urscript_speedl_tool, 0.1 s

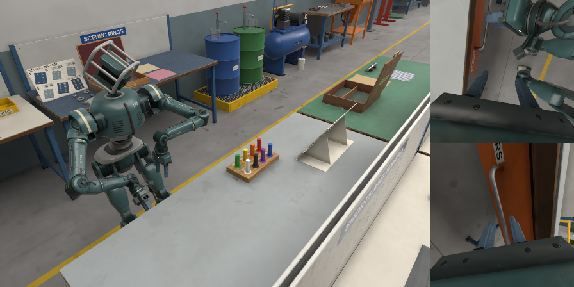R -372 1150 1118, 56 62 -55, 46 -78 -42, 30. L -317 999 1264, -7 99 -12, -73 3 69, 60. Base. Camera 1889, -2 54 84, 100 3 0

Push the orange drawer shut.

speedl(in_tool([0.003, -0.019, -0.199, -0.01, -0.01, -0.03]), a=5) # right
rq_move(93) # right
speedl(in_tool([-0.051, 0.058, -0.033, 0.00, 0.00, 0.00]), a=5) # left
rq_move(35) # left
set_base([0.000, 0.000, 0.00])
